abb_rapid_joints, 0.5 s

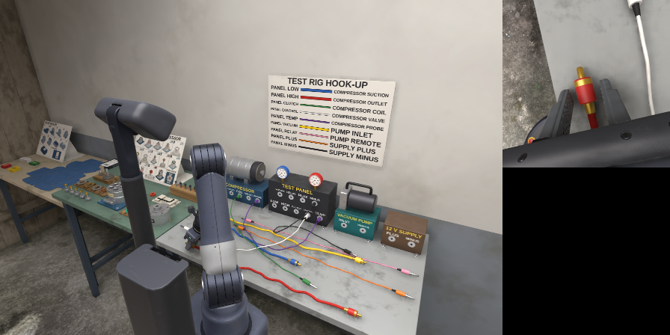R joints -46 23 118 53 26 -91, 271 328 836, 0 50 -87, 100 0 0, 35. Torso joints 410. Base. Camera -466 -441 1643, 77 49 -41, 52 -85 -3
MoveAbsJ [-45.6,23.1,118.3,53.4,25.8,-91.0], vmax, fine, tool0;
g_MoveTo 35.4;
Set_torso [409.5];
Set_base [0.0,0.0,0.0];

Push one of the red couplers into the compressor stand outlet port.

MoveAbsJ [-45.6,23.1,118.4,53.8,25.7,-91.1], vmax, fine, tool0;
g_MoveTo 0.4;
Set_base [0.1,0.0,0.0];
